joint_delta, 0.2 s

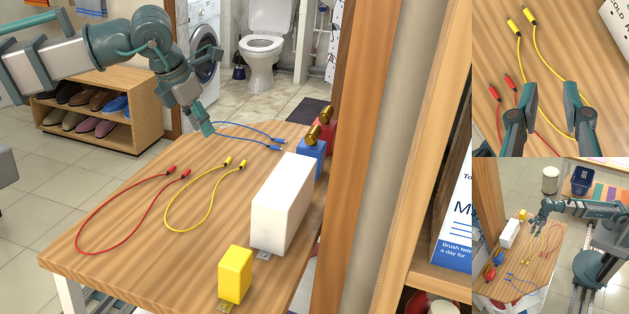R joints -36 105 35 62 12 -83 -30, 527 401 173, 17 39 -91, 91 -40 0, 26. Torso joints 603. Base. Camera 973 -268 575, -41 75 -51, 87 49 2

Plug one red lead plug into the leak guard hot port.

R500500500500501500499500 B502480522
